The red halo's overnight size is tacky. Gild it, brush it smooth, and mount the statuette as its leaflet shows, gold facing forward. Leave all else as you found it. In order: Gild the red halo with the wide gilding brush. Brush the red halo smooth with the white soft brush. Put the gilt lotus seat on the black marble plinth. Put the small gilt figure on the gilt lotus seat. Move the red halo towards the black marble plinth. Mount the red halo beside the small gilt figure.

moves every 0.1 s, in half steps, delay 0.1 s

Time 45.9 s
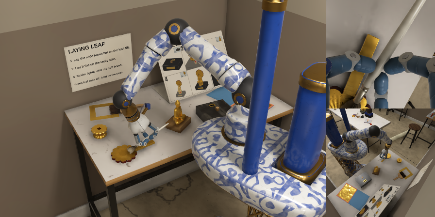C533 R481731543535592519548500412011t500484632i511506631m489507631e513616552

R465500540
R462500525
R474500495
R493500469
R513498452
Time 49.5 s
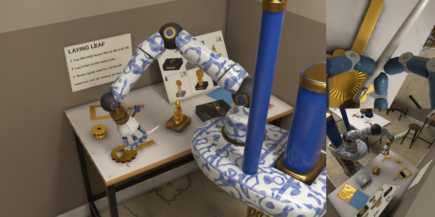C533 R471726533533593518548500412011t500484632i511507631m489507631e509616547

R507506609495500511500
R511506608495500511500e551502559
R521508609495500511500
R528508606495500511500
R539508603495500511500
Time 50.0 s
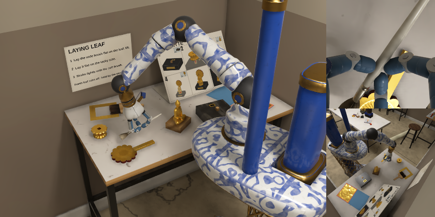C533 R474727561525596513548500412011t500484632i511507631m489507631e521616561

R544508600495500511500
R552508596495500511500
R559508592495500511500
R566508587495500511500
R573508585495500511500
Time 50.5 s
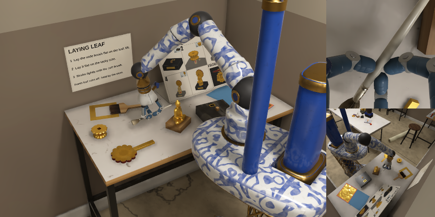C533 R486729587515598508548500412011t500484632i511507631m489507631e538616572

R579508578495500511500e588506533
R585508570495500511500
R589508562495500511500
R593508557495500511500
R586516551496500509500
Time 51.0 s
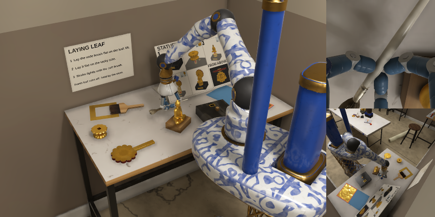C533 R507732606506600503548500412011t500484632i511507631m489507631e561617580

R573526544496502507500
R545536526
R516540508499500502500
R502532501
R498518499
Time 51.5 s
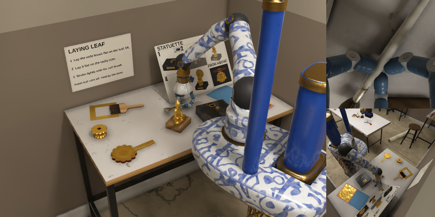C533 R522739615500600500548500412011t500484632i511507631m489507631e573622583

R500506500
hold
hold
Rt500505497i500497499m500497499
Rt500502499i500499500m500499500
Rt500499500i501500500m499500500
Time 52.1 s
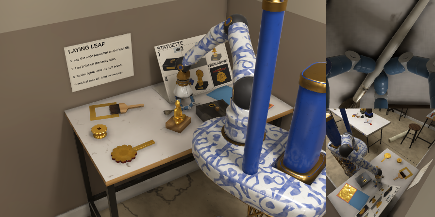C533 R522742615500600500548500412012t500484632i511507631m489507631e573624584

Rt500499500i502500500m499500500
Rt500498500i502501500m498501500
Rt500498499i503501500m497501500
Rt500495500i506503500m494503500
Ri506503501m494503501
Rt500498501
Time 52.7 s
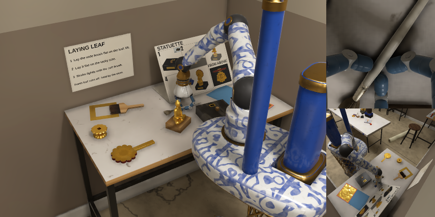C533 R522742615500600500548500412019t500480632i514508631m486509631e573624584

hold
Rt500499500i503501500m497501500
R500498500
R500496500i502501500
hold
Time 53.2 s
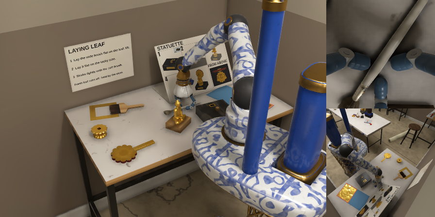C533 R522741615500600500548500412029t500477632i519511632m480511632e573624584

hold
hold
R500486500
R498474499
R490464499501508504500
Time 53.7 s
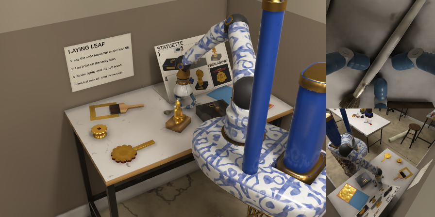C533 R522739615500600500548500412031t500477632i520512632m480512632e573623583

R476462498502516509500
R451470500506532516500
R430484498511548521500
R422492498512556526500e456474485
R420492496513556528500e443470479
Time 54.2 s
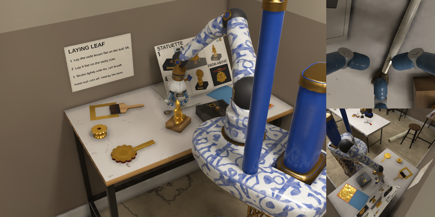C533 R510733615488599508521510403031t500477632i520512632m480512632e570616580

R419492493511556528500
R418492489508558525500
R417492485504558524500
R416490482500560525500
R415490476494560523500
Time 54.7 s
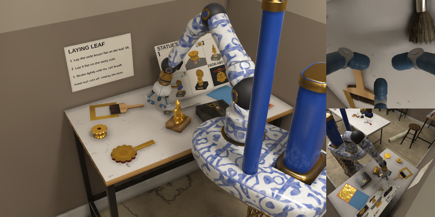C533 R488731613474593525467516407031t500477632i520512632m480512632e549608572

R418488473490558522500
R419490469486558521500
R420490465482558522500
R421492461480558522500
R424490460478556521500
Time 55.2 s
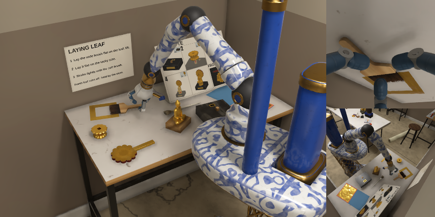C533 R466728605470591529422494437031t500477632i520512632m480512632e528607560

R427490454477556517500
R430490451478556515500
R429490446477558510500
R432490443476558504500
R437492440475558500500
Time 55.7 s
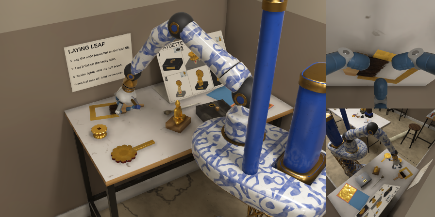C533 R447725592472593525404475488031t500477632i520512632m480512632e517610551

R441490439476558496500
R446490438475558492500
R448492437476556488500
R451492436474554487500
R453492436474554487500
